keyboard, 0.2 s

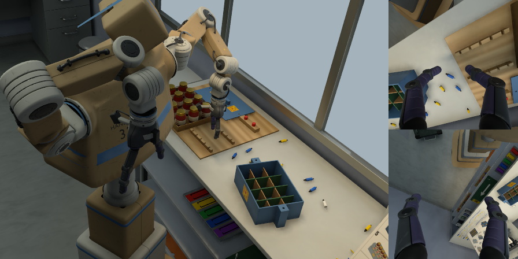R -72 711 787, 0 100 0, 53 0 85, 126, tips 0 -74 146, 0 74 147. L 163 1093 1472, 0 100 -2, -14 2 99, 48, tips 0 32 146, 0 -32 146. Base. Camera 1222, 4 59 80, 100 -7 0

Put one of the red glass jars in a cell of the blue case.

L> a27 r1 w38 e1
